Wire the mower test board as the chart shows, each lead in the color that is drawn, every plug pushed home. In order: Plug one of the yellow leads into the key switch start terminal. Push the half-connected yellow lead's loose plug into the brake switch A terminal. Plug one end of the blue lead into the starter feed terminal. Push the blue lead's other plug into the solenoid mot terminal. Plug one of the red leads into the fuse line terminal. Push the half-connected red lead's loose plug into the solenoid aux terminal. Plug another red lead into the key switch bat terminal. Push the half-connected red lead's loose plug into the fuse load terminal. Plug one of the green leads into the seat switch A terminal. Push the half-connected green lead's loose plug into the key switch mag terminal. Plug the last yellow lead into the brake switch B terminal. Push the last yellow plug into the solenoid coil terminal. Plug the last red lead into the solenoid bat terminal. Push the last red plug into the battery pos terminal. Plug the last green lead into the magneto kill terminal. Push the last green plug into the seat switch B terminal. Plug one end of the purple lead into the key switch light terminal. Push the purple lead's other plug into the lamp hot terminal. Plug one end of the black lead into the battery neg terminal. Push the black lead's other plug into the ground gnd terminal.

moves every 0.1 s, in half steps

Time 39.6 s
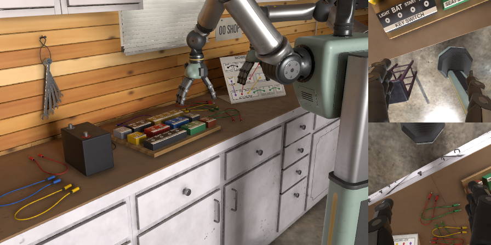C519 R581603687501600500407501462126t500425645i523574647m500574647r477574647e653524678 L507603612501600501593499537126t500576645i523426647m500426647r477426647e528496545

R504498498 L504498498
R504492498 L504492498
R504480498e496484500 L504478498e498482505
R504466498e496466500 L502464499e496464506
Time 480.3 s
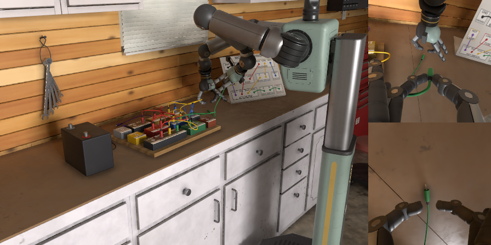C519 R531654759511599503595489528020t500480629i523602629m500518630r477599633e590548753 L553613715472560575586481547005t500513644i523413641m500490646r477422645e519524627

R501536497
R503542497
R503540497
R503532497
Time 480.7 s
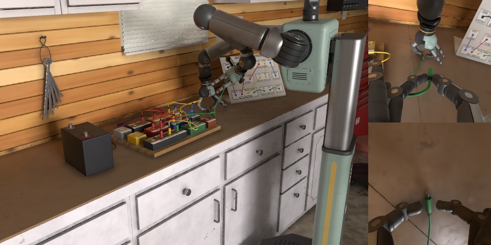C519 R531663758511599503595489528020t500480629i523602629m500518630r477599633e588554752 L552613715472560575586481547005t500513644i523413641m500490646r477422645e519524627

R501520497t500502500m500499500
R502512499m500498499r500504497
R504506498t500504498i500497503m500494497r500502498
Rt500506497i500494505m500490495r500498501
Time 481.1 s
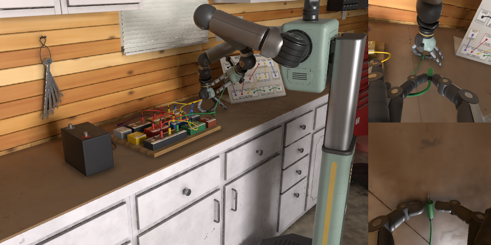C519 R530666758511599503595489528016t500482628i523602629m500516629r477600631e588556751 L553613715472560575586481547005t500513644i523413641m500490646r477422645e519524627

Rt500506498i500494505m500490496r500494505
Rt500504499i500494505m500495498r500494505
Rt500505499i500494505m500493498r500494505
Rt500506498i500493505m500492496r500493505
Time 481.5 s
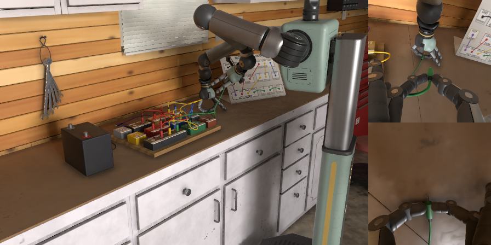C519 R531666758511599503595489528006t500486626i523594636m500510628r477594637e588557751 L553613715472560575586481547005t500513644i523413641m500490646r477422645e519524627

Rt500507497i500493505m500490495
Rt500508498i500493504m500489495
Ri500493504r500496502
Rm500488494r500496502
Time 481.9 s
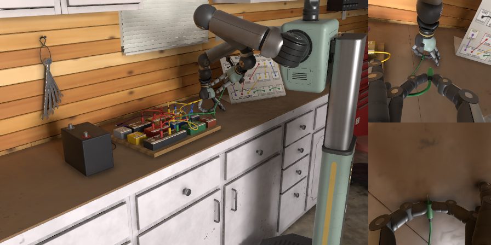C519 R530666758511599503595489528005t500487627i523587641m500510629r477588640e588557751 L553613715472560575586481547005t500513644i523413641m500490646r477422645e519524627

Rt500507497i500494503r500496502 L501498497499500498500
R504496498i500494503r500495503 L501498491499494492500
R504490498 L500496483500488485500
R501480497i500494503m500487492r500495503 L499494472499478472500
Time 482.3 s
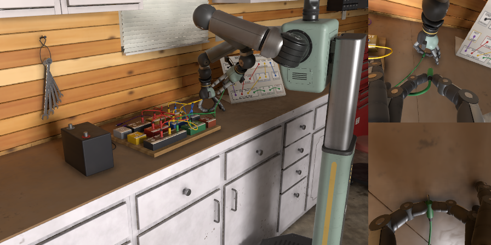C519 R531665759511599503595488528005t500487627i523582643m500510629r477583643e588556751 L552613713473563573581474552005t500513644i523413641m500490646r477422645e518524625

R501468497 L497492460499468460500
R502458495501502502500 L493490451497458451500
R504454494500504504500 L489492446493452447500
R508450493495508509500 L485494448491446445500
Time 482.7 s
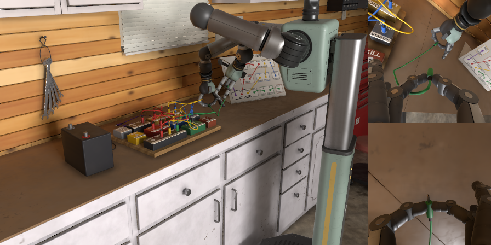C519 R531656758509600502596491525005t500487627i523579645m500510629r477581644e591551754 L550612702477575562545452575005t500513644i523413641m500490646r477422645e515523617

R511446489491514515500 L481496449489444446500e491488452
R514442486486520523500 L479498453484444450500e493490455
R517436482483524528500 L474500457481442454500
R520432479480526530500 L464504461476440458500
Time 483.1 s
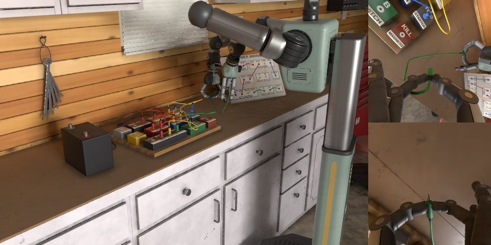C519 R533643754490599492599511510005t500487627i523579645m500510629r477581644e607545766 L544612692484589543489455589005t500513644i523413641m500490646r477422645e513521607

R519432477476528531500 L455508464469442461500
R519434477473528530500 L444516473462448466500
R520434479473528528500 L433524484457454470500
R520434479470526527500e600508524 L435534494460466477500
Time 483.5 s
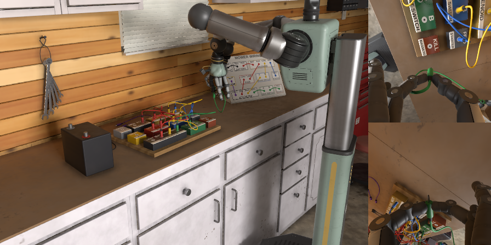C519 R537629749465591478593532484005t500487627i523579645m500510629r477581644e632546776 L531617687497599512448488585005t500513644i523413641m500490646r477422645e513523609

R519436477468524528500 L446544500465478484500e517508569
R518434475468524528500 L462556502475488491500e521504567
R521436476467522526500 L476558504486496497500
R519442477468518522500 L490558497495498498500
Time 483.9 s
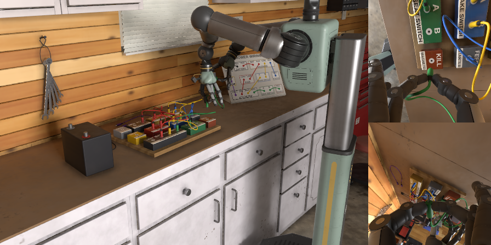C519 R540615745443575466581543459005t500487627i523579645m500510629r477581644e654549779 L524629688504600495442506581005t500513644i523413641m500490646r477422645e516526621

R511450480473516518500 L498550494
R507464484480512515500 L498538494
R504478490487506510500 L499524498
R504488494 L502510499
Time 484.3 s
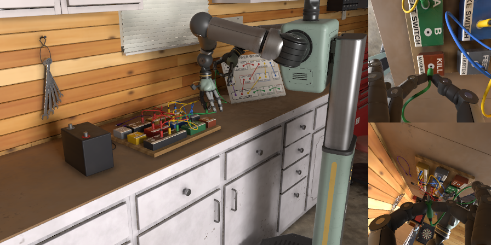C519 R541608742434565462573543448005t500487627i523579645m500510629r477581644e664552778 L523637687504600495441506581005t500513644i523413641m500490646r477422645e515532623

hold
hold
hold
Rt500506497i500499500m500487491r500500499
L501500497
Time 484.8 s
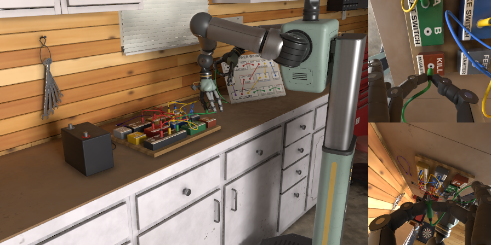C519 R542607742434565461573543448005t500487627i523578645m500510629r477580644e665552778 L523637687504600495441506581005t500513644i523413641m500490646r477422645e515532623

L501504497501500502500
Rr500497501 L504506498
L506508498499500503500
L506508498
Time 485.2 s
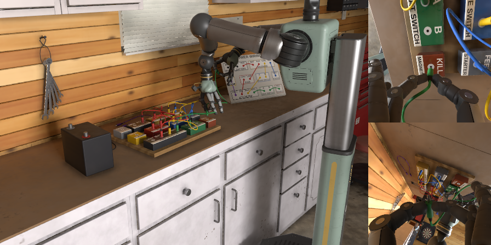C519 R541608742434565461573543448005t500487628i523578645m500510629r477578645e665552778 L524638688502600495441505581005t500513644i523413641m500490646r477422645e515533624

L504508498501500502500
L502508499
R500498496 L501508497
L500508496
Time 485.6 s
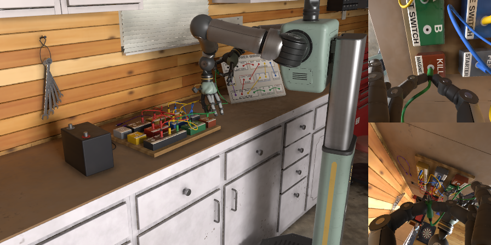C519 R541608742434565461573543448005t500487628i523578645m500510629r477577645e665552778 L524641688502600495441505581005t500513644i523413641m500490646r477422645e515534625

L500508496
L501508497
L501510497
L501512497
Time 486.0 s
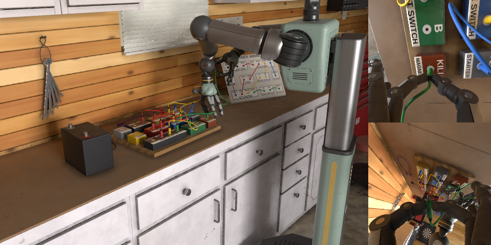C519 R542607742434565461573543448005t500487628i523578645m500510629r477577645e665552778 L524642688502600495441505581005t500513644i523413641m500490646r477422645e515535625

L500512496
L500514496
Rt500506498m500486490 L500516496
L500516496
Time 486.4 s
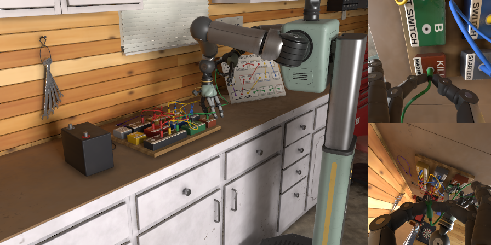C519 R542608742434565461573543448005t500487628i523578645m500510629r477577645e665552778 L524644688502600495441505581005t500512644i523413641m500490646r477422645e515536626

L500514496
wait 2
L500506496t500488495m500519491
L500502496t500500501i500499500m500501500
L502498495t500501500m500500501
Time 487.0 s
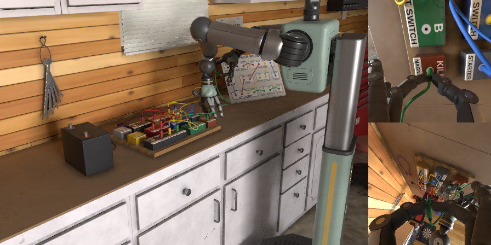C519 R542608742434565461573543448005t500487628i523578645m500510629r477577645e665552778 L524644688502600495441505581006t500513644i523413641m500489646r477422645e515537626

L502494495m500501500
L500492494t500501499m500500499
L494488491i500501501m500500499
L488480487t500504499i500501501m500496499r500498499
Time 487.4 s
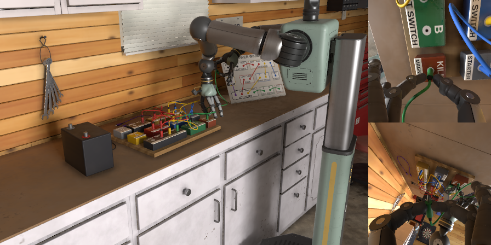C519 R541608742434565461573543448005t500487628i523578645m500510629r477577645e665552778 L523643687502600495441505581010t500515644i523412641m500488646r477422645e515536625

L482470483t500507500i500492495m500493500r500487493
L477454481502504499500t500506501r500484491e499466477
L471438482504508500500i500488491r500482488
L471420488513518499500t500502501r500488491
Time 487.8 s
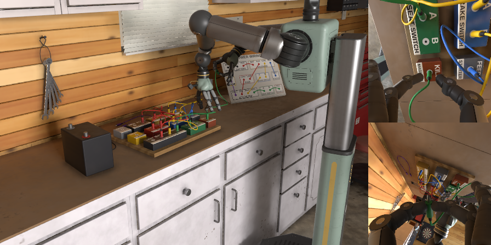C519 R541607742434565461573543448005t500487628i523578645m500510629r477577645e665552778 L519635685502600496443504582021t500520644i523408638m500482646r477409638e514529618

L473406498520530496500i500493494r500491493
L478400515529544497500i500496496
L485402532537552500500t500501500i500496497
L494406548543558504500r500499499
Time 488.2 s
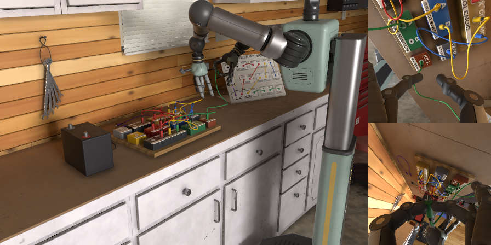C519 R541607742434565461573543448005t500487628i523578645m500510629r477577645e665552778 L514615687504599513466489593023t500521645i523402633m500481646r477398630e513519603

L503416559544560508500e502482458
L512426571545560514500
L517436579546558518500
L523448588548556522500
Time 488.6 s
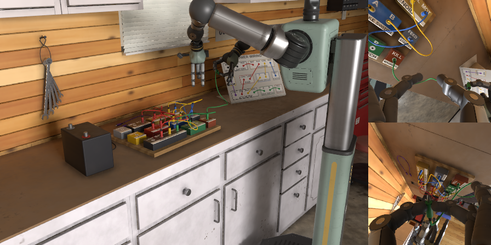C519 R541607742434565461573543448005t500487628i523578645m500510629r477577645e665552778 L515597702509590542511458590023t500522645i523398629m500481646r477398629e514517597

L529458596549552525500
L538474599547546526500
L546488598543542526500
L547500582535532522500e496528543
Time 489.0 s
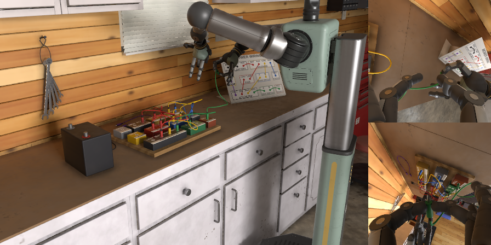C519 R541608742434565461573543448005t500487628i523578645m500510629r477577645e665552778 L523589727516572568555436555024t500522645i523398629m500481646r477398629e512522602

L543510562527522519500
L535516538518512512500
L523516514510504504500
L513510501
